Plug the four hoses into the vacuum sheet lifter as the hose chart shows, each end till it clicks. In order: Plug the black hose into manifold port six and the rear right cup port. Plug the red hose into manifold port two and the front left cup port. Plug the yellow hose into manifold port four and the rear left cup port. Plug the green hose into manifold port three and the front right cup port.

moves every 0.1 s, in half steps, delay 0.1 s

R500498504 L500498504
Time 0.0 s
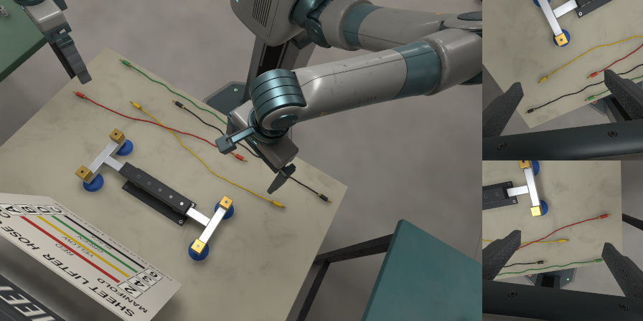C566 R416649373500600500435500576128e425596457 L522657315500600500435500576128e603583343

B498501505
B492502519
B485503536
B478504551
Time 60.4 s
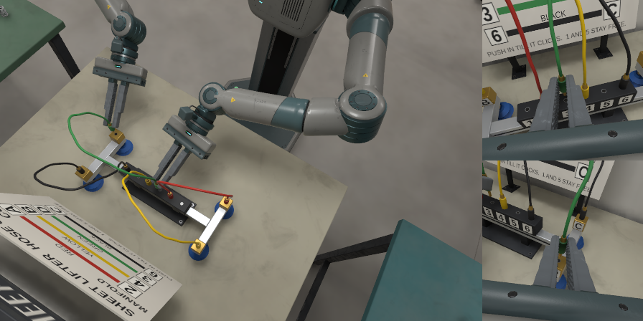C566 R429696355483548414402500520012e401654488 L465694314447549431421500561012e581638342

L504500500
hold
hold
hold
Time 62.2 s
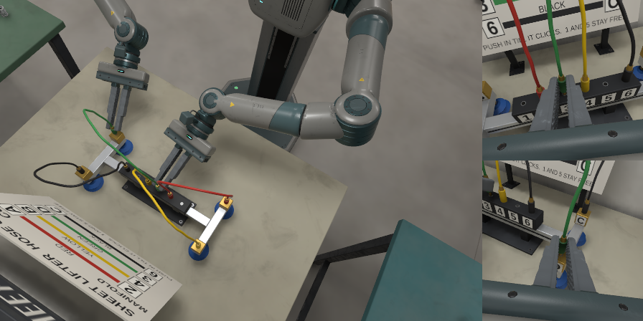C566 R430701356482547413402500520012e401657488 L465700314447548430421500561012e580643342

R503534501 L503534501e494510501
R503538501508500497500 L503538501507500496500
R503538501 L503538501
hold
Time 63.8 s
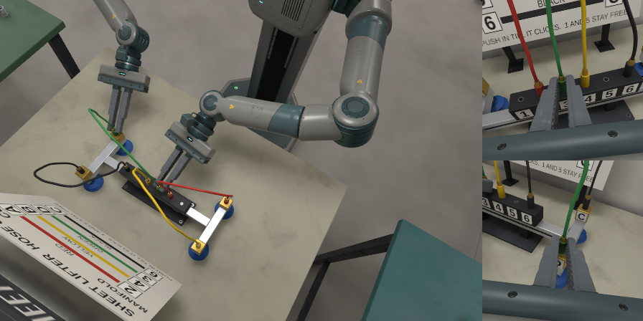C566 R430703356482547414402500521012e402659488 L465703314447548430421500561012e580644342

hold
L503498501500500500500
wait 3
R503500501500500500510 L503498501500500500510
R503500501500500500506 L503498501500500500507
hold
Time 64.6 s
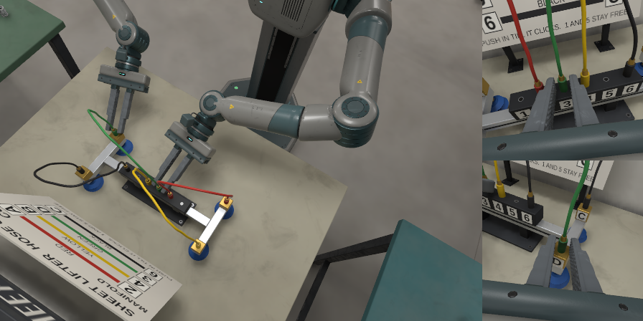C566 R430704356482547414402500521018e402659488 L465703314447548430421500561019e580644342

hold
R505496504 L505496504
R506488517 L514490515
R510478536 L524482527502500499500
R515466559503500501500 L541468547e523476495
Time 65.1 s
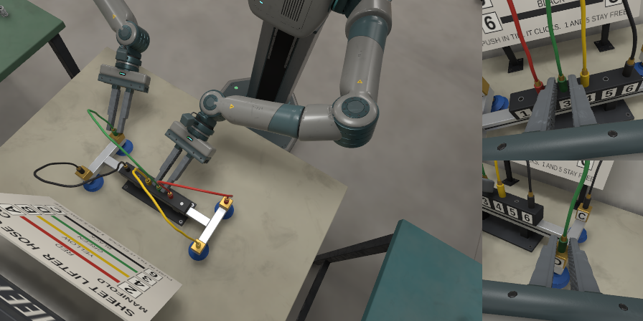C566 R430703357482547414402500521018e401658490 L466702315447548430421500561019e581644342

R520458575504500500500 L556458564503502498500e530464495
R522460578511500498500 L573460577507504493500e545454493
R522468573517500497500 L585468581513508487500e557452493
R521474565525498494500 L595478582517510482500e561452495
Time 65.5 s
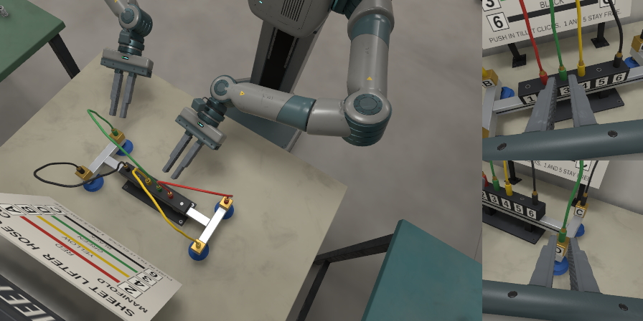C566 R432698367482549415402500521018e400655496 L473697324447550432421500562019e586639341

R521482560529498494500 L602482581520512478500e571448496
R522484562532498494500 L608486576521512477500e579448498
R522488566532498494540 L616488569523512476540e587452500
R520488575532500494540 L622490561524512478540e601456503
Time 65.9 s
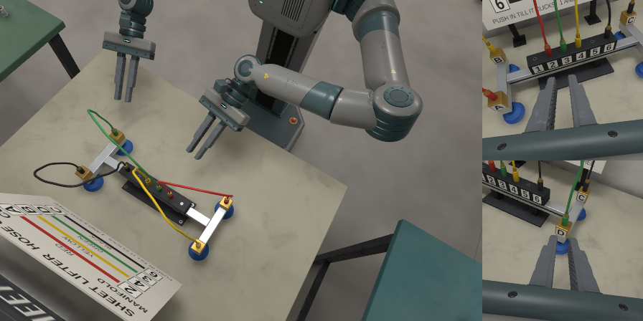C566 R435694378484562423402500520018e400646501 L489693338448562441426502567019e597630340

R520492577531500493540 L628492550522512479540
R519496580529498494540 L632496538522510479540
R517498581527498495540 L633498528521510480540
R517498584527498495540e503474531 L633500521521510480534
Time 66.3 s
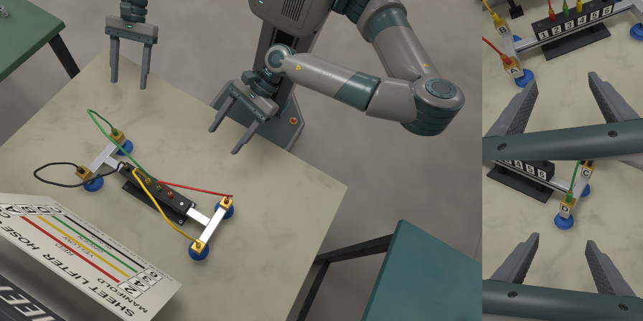C566 R438693390487574434402500520087e400640505 L509692347453574453431502572094e615624341

R517498584527500495500 L631500518519510481500
R513498574523500495500 L617500515517510482500
R512500561518500496500 L594500512515508486500e592496528
R507500538512500497500 L561500507
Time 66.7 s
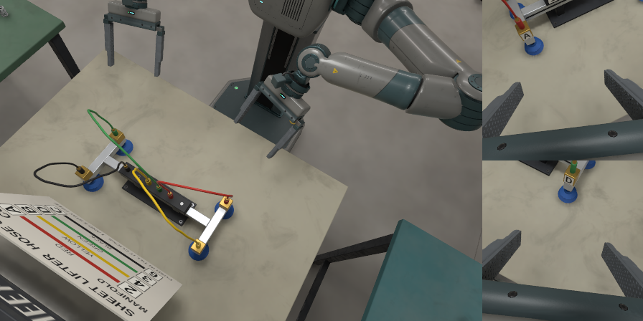C566 R440693405490584447402500519127e401636512 L533692350459584465436501576128e641623346

L531500504
R500500507 L513498502502500496500
hold
L503498501
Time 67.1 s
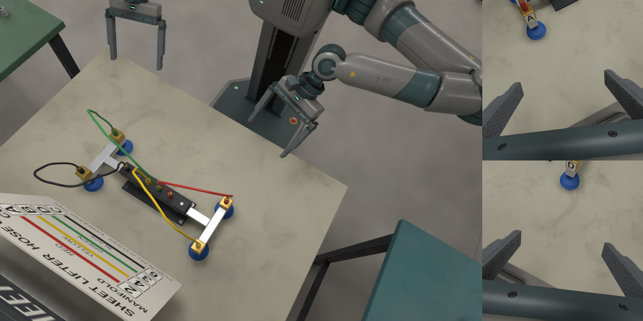C566 R441693408491586450402500519127e401636513 L538692351461586468437500577128e645622348

hold
hold
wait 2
R501498502 L499500503
hold
